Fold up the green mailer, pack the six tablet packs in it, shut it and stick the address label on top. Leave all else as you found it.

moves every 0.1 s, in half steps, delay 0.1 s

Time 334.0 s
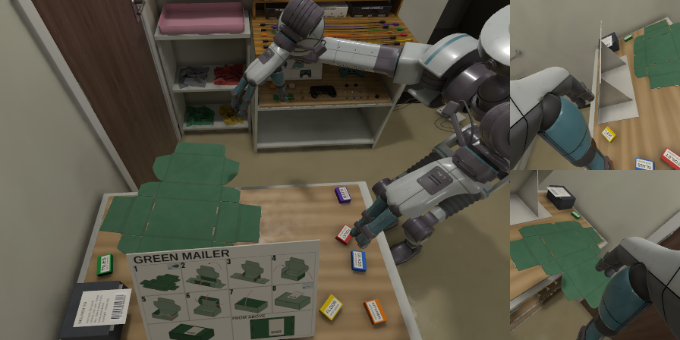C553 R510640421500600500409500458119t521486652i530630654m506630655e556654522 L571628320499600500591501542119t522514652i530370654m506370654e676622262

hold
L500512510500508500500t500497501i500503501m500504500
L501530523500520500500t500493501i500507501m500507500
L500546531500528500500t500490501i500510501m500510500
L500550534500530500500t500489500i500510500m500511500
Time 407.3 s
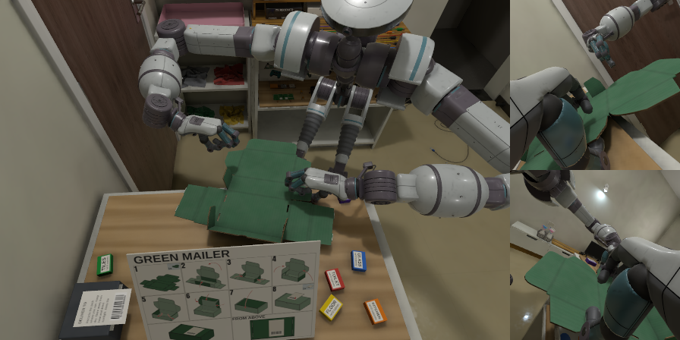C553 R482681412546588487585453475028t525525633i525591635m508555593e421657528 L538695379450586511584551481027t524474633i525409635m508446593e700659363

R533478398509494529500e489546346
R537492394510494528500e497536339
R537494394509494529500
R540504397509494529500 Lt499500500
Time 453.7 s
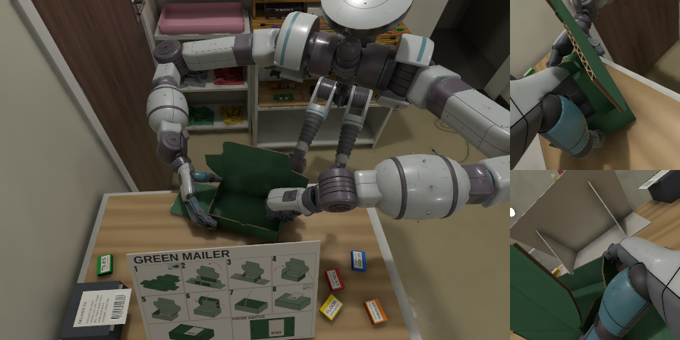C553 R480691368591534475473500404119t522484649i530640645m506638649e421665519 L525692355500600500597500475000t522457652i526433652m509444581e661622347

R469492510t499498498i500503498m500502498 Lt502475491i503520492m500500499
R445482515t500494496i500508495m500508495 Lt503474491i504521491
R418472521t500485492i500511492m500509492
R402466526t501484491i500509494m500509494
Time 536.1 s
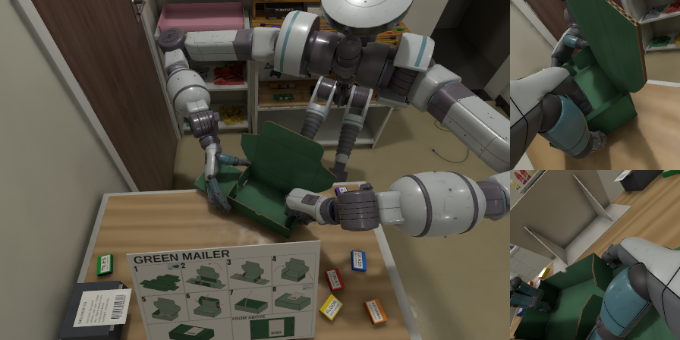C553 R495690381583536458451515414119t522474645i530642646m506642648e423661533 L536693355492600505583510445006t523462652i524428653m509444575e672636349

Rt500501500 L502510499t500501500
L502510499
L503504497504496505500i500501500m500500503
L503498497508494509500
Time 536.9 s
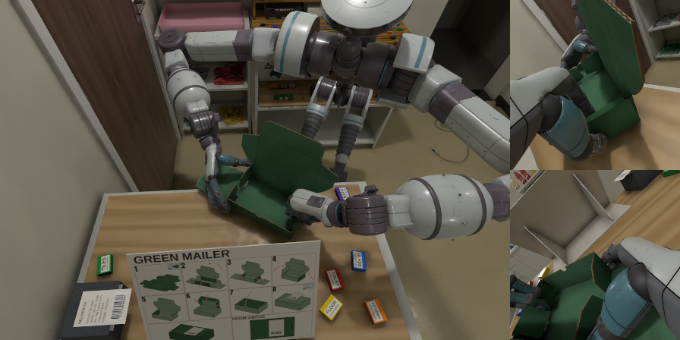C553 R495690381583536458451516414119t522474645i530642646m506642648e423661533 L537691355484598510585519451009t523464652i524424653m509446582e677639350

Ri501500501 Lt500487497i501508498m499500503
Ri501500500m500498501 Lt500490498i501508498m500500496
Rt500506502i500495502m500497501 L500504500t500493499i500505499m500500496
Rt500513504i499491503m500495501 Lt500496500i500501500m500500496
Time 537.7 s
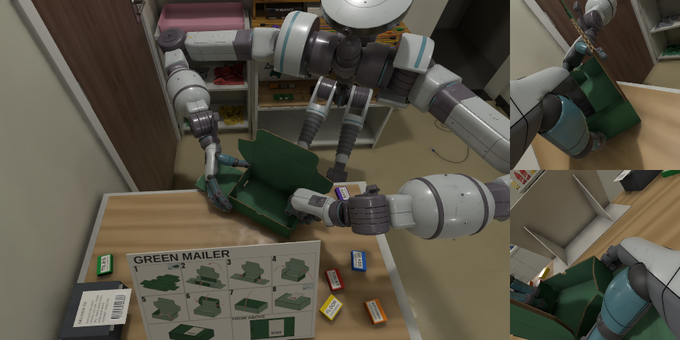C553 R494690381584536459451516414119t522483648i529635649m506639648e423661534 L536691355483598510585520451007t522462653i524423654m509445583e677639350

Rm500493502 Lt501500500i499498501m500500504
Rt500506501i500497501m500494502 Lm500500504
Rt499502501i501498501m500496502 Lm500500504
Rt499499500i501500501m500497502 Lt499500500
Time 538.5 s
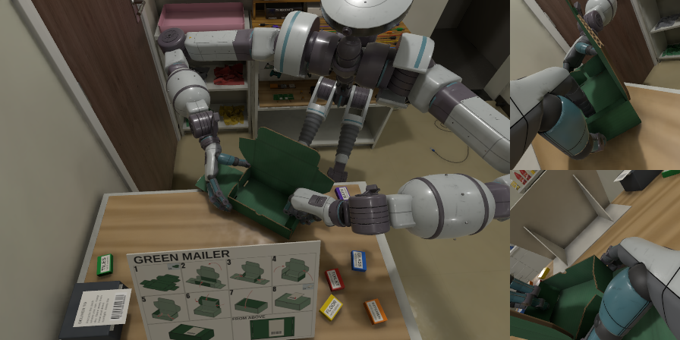C553 R494690381583536458450515415119t521479647i530638648m505639649e423661533 L536690355483598510585520451009t521463653i523421655m509446588e677639350

Rm500499500
Li500500499
Rt501500500
Lm500499503
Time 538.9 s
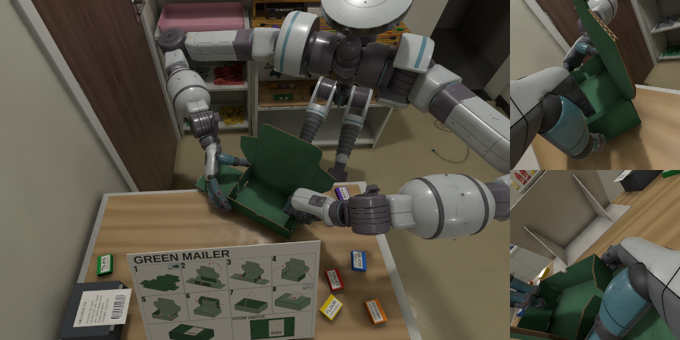C553 R495690381583536458450515415119t521477646i530639648m505640649e423661533 L537690355483598510585520451009t521463653i523420655m509446588e677639350

Li500501500
Li500502500
Lt500499500i500503500m500500501
hold
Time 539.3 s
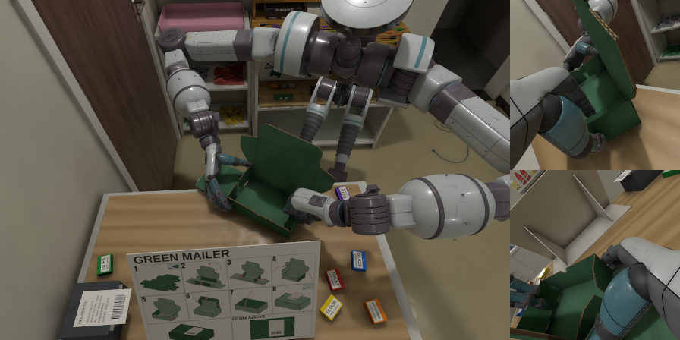C553 R495690381583536458450515415119t521477646i530639648m505640649e423661533 L537690355483598510585520451009t521462653i523420655m509446589e677639350

Ri499500500 Li500502500
Rm501498501
Li500501500
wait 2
Lt500501500m499499502
Rm500498500
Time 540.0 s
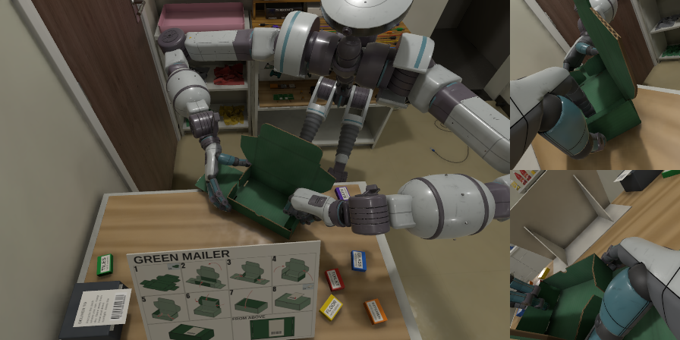C553 R494690381583536458450515415119t521477646i529640647m506640649e423661533 L536690355483598510585520451008t521462653i523421655m509446588e677639350

hold
Ri500499500 Lm500500503
Rm500498501 Lt500498500m500500504
Rt501502501 Lt500495500
Rt501503501i500498501m500497501 L498504501m500499504
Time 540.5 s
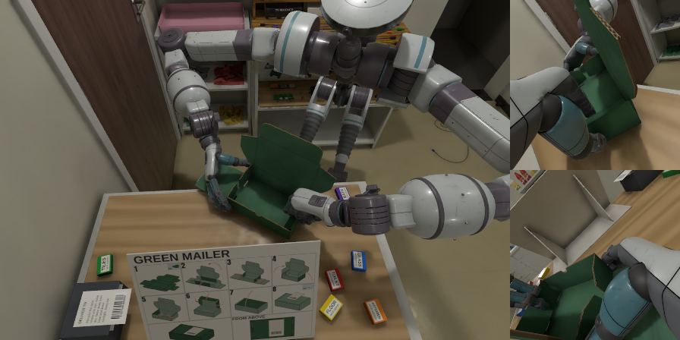C553 R495690381583536458450515414119t521477646i529640647m506640649e423661533 L537690355483598510585520451008t521462653i523421655m508447589e677639350

L498504501t500499499i500503499
Lt501488496i502514496m500499501
Lt502477492i504525491m500499497
Lt503471489i505527489m500500496
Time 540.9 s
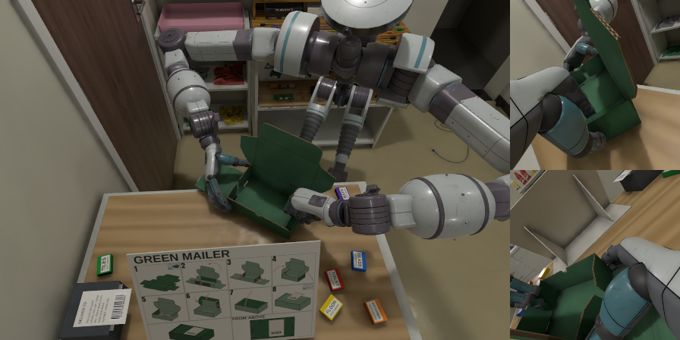C553 R494690381583536458450515414119t521477646i529639647m506640649e423661533 L537690355483598510585520451000t521459652i525431652m509445589e677639350

L498502501t503472489i503517493m500500496
Lt503472489m500500496
Rt502501501i500499501 Lt503473490m500500496
L498504501m500500496
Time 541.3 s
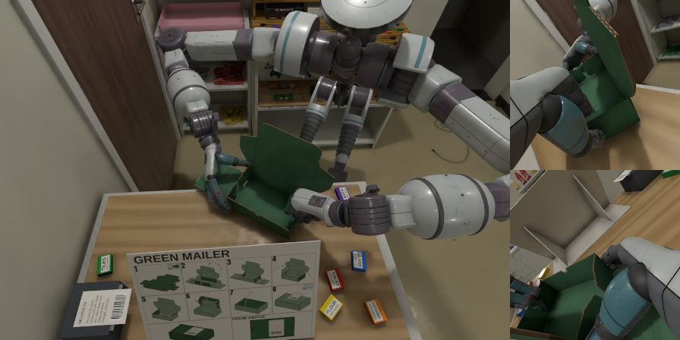C553 R494690381583536458450515414119t521477646i529640647m506640649e423661534 L537691355483598510585519451000t522456652i525433652m509445583e677639350

L498510501m500500496
Ri500499500m500498500 L498516501
Rt501501500 L497522503m500499498
Rm500499501 L497528503
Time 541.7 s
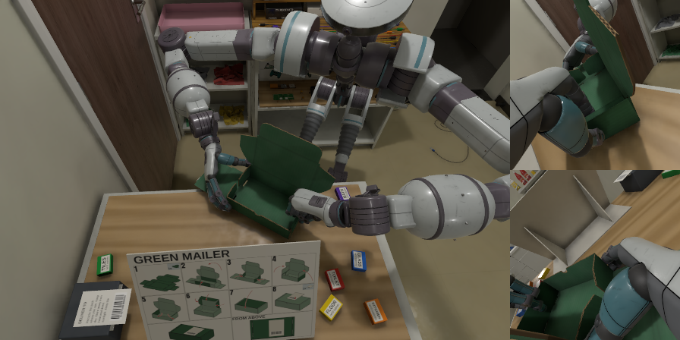C553 R494690381583536458450515414119t521476646i529640647m506640648e423661534 L537691355483598510585520451000t522455652i525432652m509445580e677639350

Rm500498501 L497532503t503476491i504519492m500499499
Rt501502501i500498501m500497501 L496538501
Rt501503501 L495542504e496512498
L497546505e496512498
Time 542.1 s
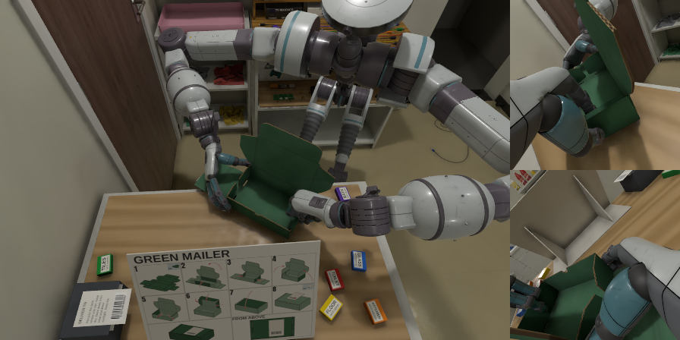C553 R494690381583536458450515415119t521477646i529640647m506640649e423661533 L537692354483598510585520452000t523454651i529431653m509444578e677640350

L497548505e496516498
Rt501502501i501498501 L497550505e499520498
hold
hold
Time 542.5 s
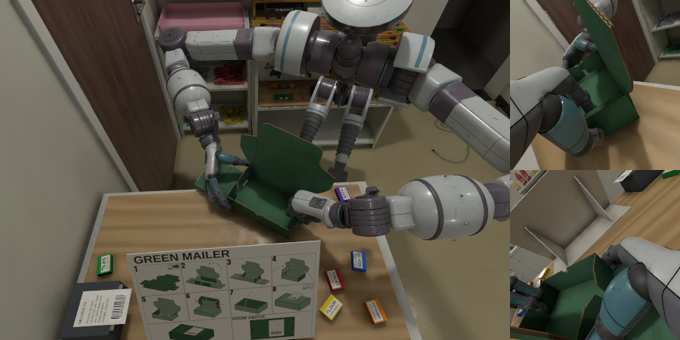C553 R495690381583536458450515415119t521477646i530640647m506640649e423661533 L537692354482598509585520452000t523454651i529431653m509443578e677639350

L497540505
L497532505
Rt501501500 L495524504
L497516505t501483494i499517493
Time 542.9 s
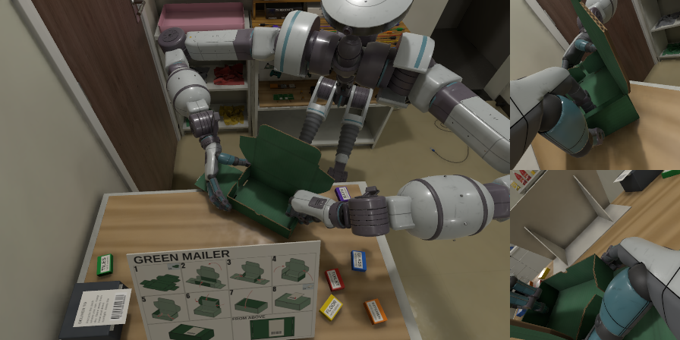C553 R494690381583536458450515415119t521478646i530639648m506640649e423661534 L537692354483598510585519451000t522454651i529431653m509443578e677639350

Rt501500500i500499500 Lt500494498i499505498m500499500
L497516503t501500500i501500500m500499500
Rt501501501 L497516503t501500500i501499500
Lt501500500i501499500
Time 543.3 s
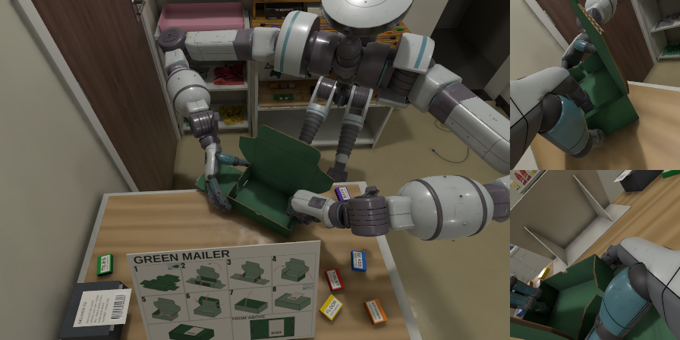C553 R494690381583536458450515415119t521478646i530639648m506639649e423661534 L537692355483598510585520451000t522457652i529430653m509442577e677640350

Rt501502501 Lt501500500
Lt501502499i501497500m500501502
Rt501501500 Lt500503499i500496500m500501503
Li500498500
Rt501500500 Lt500501500m500501504
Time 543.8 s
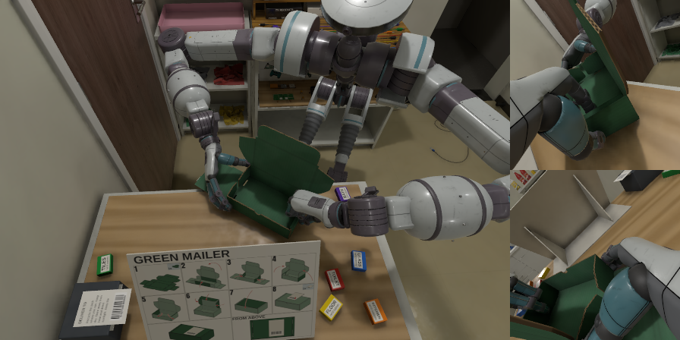C553 R494690381583536458451515414119t521478647i530639648m506639649e423661533 L536692355483598510585520451005t522460651i529426653m509443576e677640350

hold
Rt501501501 L500508500m500501504
L500504500t500502501i499497501m500500507
L498500501t500504502i497494502m500501509
Rt501501500 L498496501t499506502i496492502m499501515
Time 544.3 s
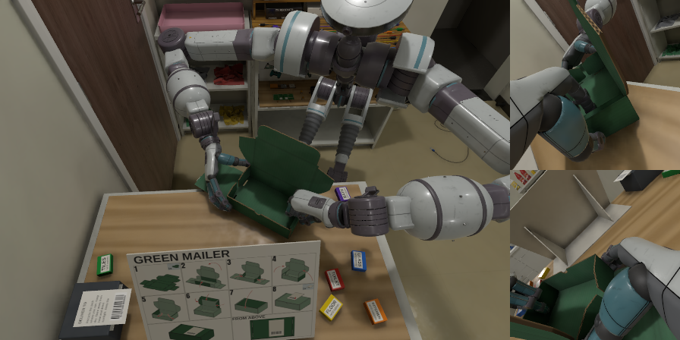C553 R494690381583536458451515414119t521477647i530639648m506639649e423661533 L537692355483598510585520451007t522462652i528425653m509444580e677640350

Ri500501500 L500492500i496493501m499500511e500490500
Rt501500500m500499501 L499490498t499502500i497497500m499500514e500488500
L499488498t500503500i498496500m500498512
Ri500499500 L500488500
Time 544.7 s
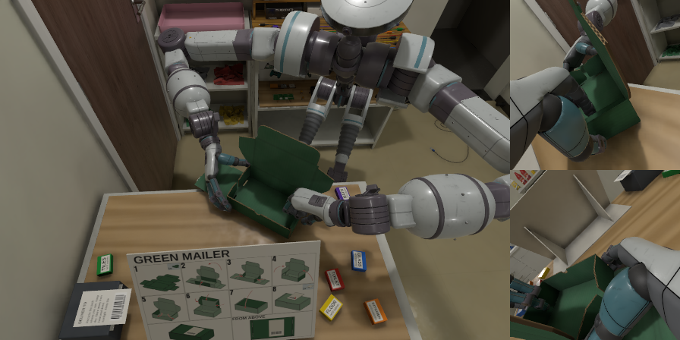C553 R495690381583536458451515414119t521477646i530640647m506640649e423661533 L536690355483598510585520451014t521466653i524417655m508446595e677638350

Rm500499500 L500492500i499498500
Ri500499501 Lm500499497
Rt499500500 Lt500501500m500500495
Lm500500495
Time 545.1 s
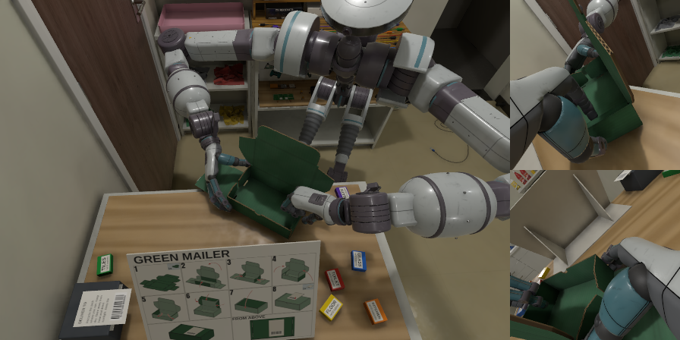C553 R495690381583536458451515414119t522477646i530639648m506639649e423661533 L536688355483598510585520451019t521469653i523415655m508444599e677638350

Lm500501497
Lm500501497
hold
L500500500t500503500i499497500m500501498
Ri500501500 L500496500t500504500i499496500
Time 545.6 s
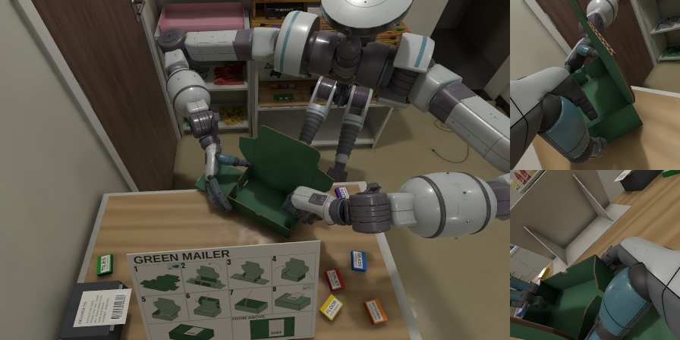C553 R495690381583536458450515415119t521477646i530639648m506639649e423661533 L536688355483598510585520451020t521470653i522414655m508445594e677638350

Rt500499500m500501500 L500494500t500503500m500501499
Rt500499499i500501499m500501499 L500492500t500505500i499495500
R495498504i500499500 L498496501499498498500t500502500i500498500
R487494506i500500499 L495502507495494491500t500505500i499496499
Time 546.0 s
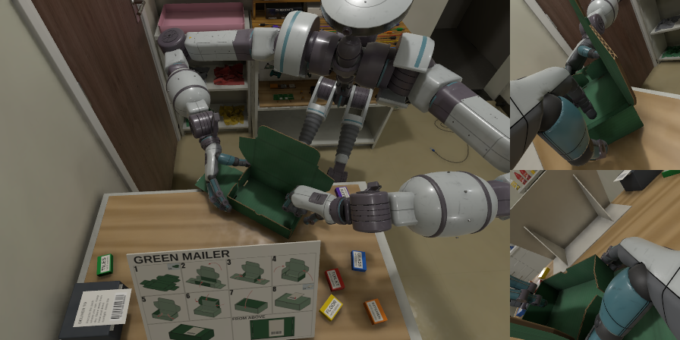C553 R494690381583536458451516414119t521476646i530640648m506640649e423661534 L536687355484598510585519451027t521475653i522409655m508445593e677637350

R479490509t498498499i500502498m500503498 L490508513493492485500t501501500i500499499
R476490512t501493495i500507495m500506495 L489508515492490484500t500504500i499496500
R469486515498500501500t502491495i500509494m500508494 L490508513493490485500t500502500e482460497
R458482522494500505500t499494496i500506495 L493506511493492488500t500505500i500495500
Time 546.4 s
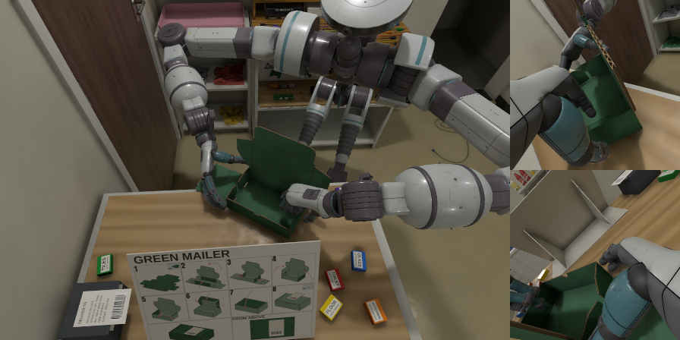C553 R490688383583536458451515414119t522472643i530646643m506646644e423656537 L535689357493600505590508456032t521478653i521406655m508446593e673631349

R448476528489500506500t500495498 L495506509494494489500t500507500i500494500
R446478529489500506500t500498499 L495506509495494491500t500502500i500499500
R451480525491500505500t501498499 L494506508495494491500t500503500i500497500
R457482520491500505500 L495504507496496493500t500505500i500495500
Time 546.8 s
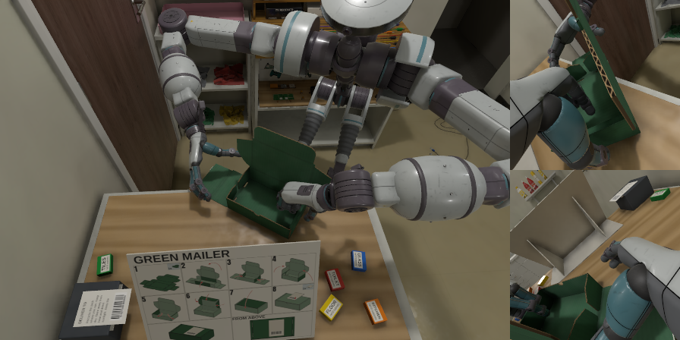C553 R479684388582537456450507414119t522467641i530649640m506649642e425644545 L534690359500600501592501460038t521482653i521402655m508446593e669626349

R460482520491500505500 L495504507496496493500i500495500
R463484518491500505500 L497508505496496493500
R476490512 L497518505t500501500
L498528501e493502498
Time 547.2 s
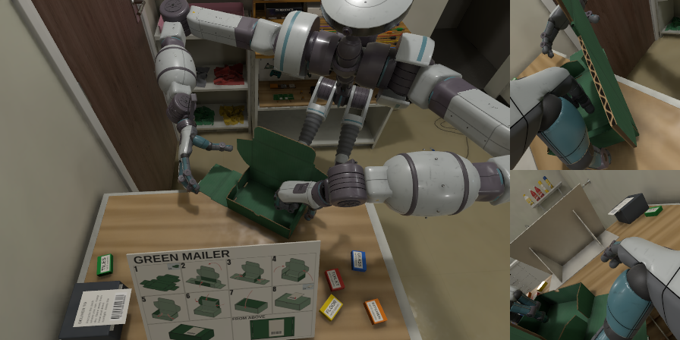C553 R472681392580537454450501414119t522467641i530649640m506649642e427639550 L534692360504600499593495462046t521487653i521397655m508446593e666623348

L499536498
L500532497
L503522500
hold
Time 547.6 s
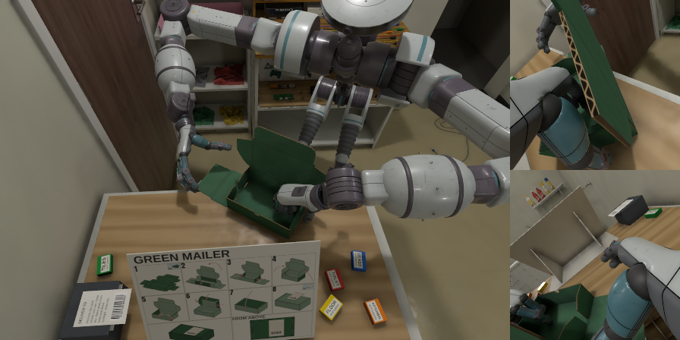C553 R473681392581537454450501413119t522467641i530649640m506649642e427638550 L533695360502600499593497462045t521487653i521398654m508446593e667625348

hold
Li500498500
hold
R499500498 Li500498501
R500498500 Li501498501
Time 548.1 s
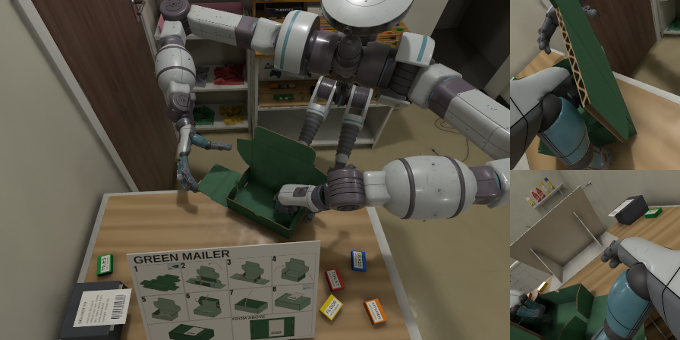C553 R473681392581537454450501413119t522467641i530649640m506649642e427638550 L533695360502600500593498462046t521487653i521398654m508446593e667626348

hold
hold
hold
Ri500500501 Li500497501
Rt500502502i498497504m500487503
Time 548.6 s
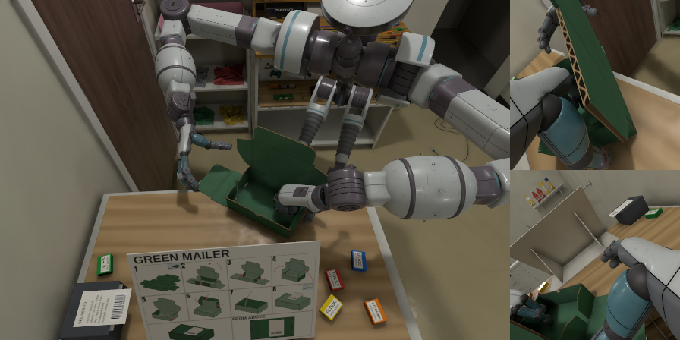C553 R473680392581537454450501413119t522467641i530649641m506649642e427638550 L533695360501600500593499463045t521487653i521398655m508446593e668626348

Rt500508506i495490508m500449500
Rt500514509i493480511m502418473
Rt501516509i494484508m503428456 Li501496500
Rt504511505m506461456
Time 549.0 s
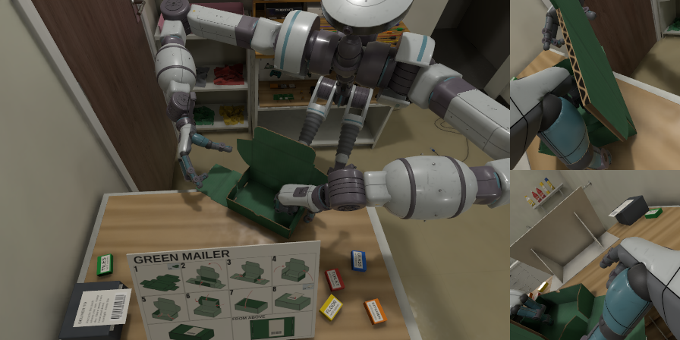C553 R473680392581537454450501413099t522480649i523632651m506567619e427638550 L533695360501600500593499463045t521487653i521398655m508446593e668626348

Rt500506502m503487476
Rm500496490
Rm500499496
Li500496500
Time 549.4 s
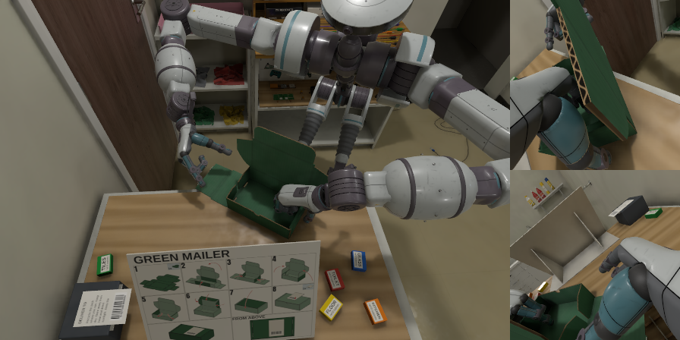C553 R473680392581537454450501413086t522486651i522630652m509554594e427638550 L533695360501600500593499463046t521487653i522397655m508446593e668626348

hold
hold
hold
hold
hold
Li500495500
hold
hold
hold
Li500496501
hold
hold
hold
Li500495500
hold
hold
hold
hold
Li500495500
hold
hold
hold
hold
Li500494500
hold
hold
hold
hold
hold
hold
hold
hold
hold
hold
hold
Li500495501
hold
hold
Li501494500
hold
hold
L498520501
hold
Li500494500
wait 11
Li499493499
hold
hold
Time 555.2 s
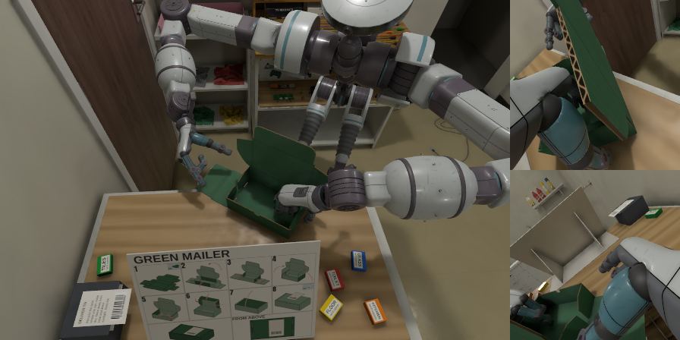C553 R473680392581537454450501413086t522486651i522630652m509554593e427638550 L534695360502600500593498463046t521487653i521397654m508446593e668626348

hold
Li500494501
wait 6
Li500493500
Rt500505502i500494502
R492502499498492507500t500511502i500489502
R484500503496480517500t500514502i500487502
R477500503495470522500t500513500i500488500
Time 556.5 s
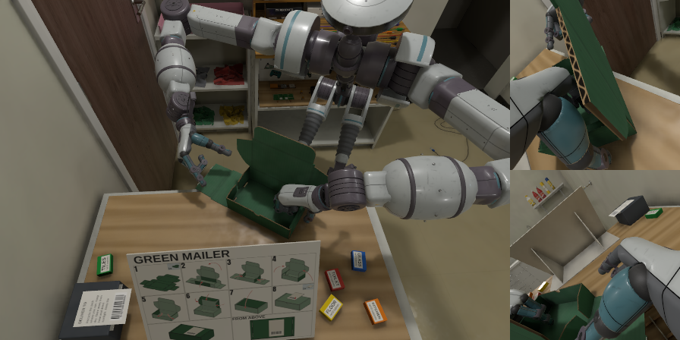C553 R472680393581539456453498412073t522494653i522621655m509554593e427639550 L534695360501600500593499463046t521487653i521397654m508446593e668626348

R477500503493466524500t500510500i500489500
R476500502493466524500t500509500i500490500
R477500503492468525500t500509500i500490500
R477502503495468525500t500510500i500489500
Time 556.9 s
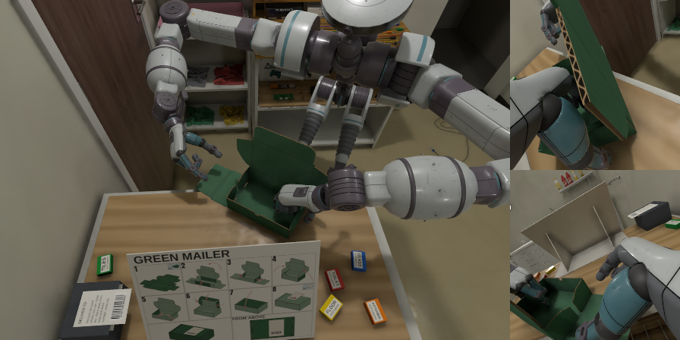C553 R468680394581551472475488404053t522507654i522606655m509554593e425643546 L534695360501600500593499463046t521487653i521397654m508446593e668626348

R480500504495468525500t500510500i500489500
R478500502495468525500t499509500i500489500
R480500504493466524500t500509500i501489500
R480500504493466524500t500509500i501489500
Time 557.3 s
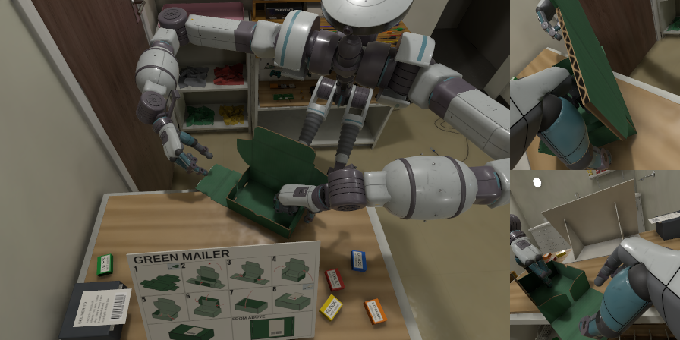C553 R464681396575564487499481402034t521519654i522593655m509554593e423647540 L534695360501600500593498463046t521487653i521397654m508446593e668626348

R480500504493466526500t500510500i500495500
R481500502493468526500t500506500e490514459
R481500505495468525500t500507498i501490498m500500498
R479510509488470523500t500501500i500498500m500500499
